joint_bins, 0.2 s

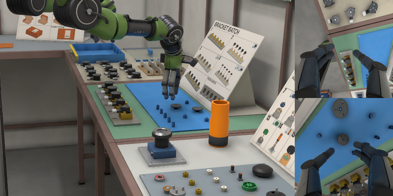R joints -26 8 75 24 -49 141, 501 24 862, -1 0 -100, -57 -82 0, 47, tips 0 -32 145, 12 31 146, -12 31 146. L joints 48 -16 121 36 -87 117, 332 401 991, 0 0 -100, 95 -32 0, 46, tips 0 32 145, 12 -31 147, -12 -32 147. Torso joints 792. Base. Camera 13 -1514 1311, 24 93 -28, 97 -25 2

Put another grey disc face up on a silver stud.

128 130 123 126 132 131 94 128 128 128 128 128 128 128 128 128 128 128 128 128 128 128 94 128 128 128 128 128 128 128 128 128 128 128 128 128
